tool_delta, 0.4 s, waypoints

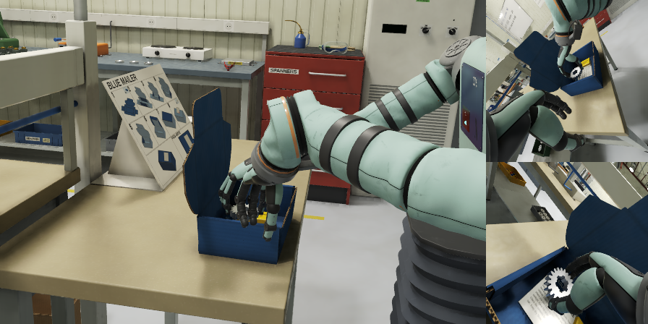R 21 376 931, 1 100 1, -100 1 0, 46, tips 13 11 104, 18 70 105, 3 68 105. L 38 314 713, -1 100 0, 46 0 -89, 40, tips 12 -13 105, 18 -66 105, 3 -66 105. Base. Camera 1255, 1 29 96, 100 -4 0

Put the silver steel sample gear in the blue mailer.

R498502553499501500485t501524495i499483498m501492499 L501499499500500500501t500500500i500501501m500500500 B500500500
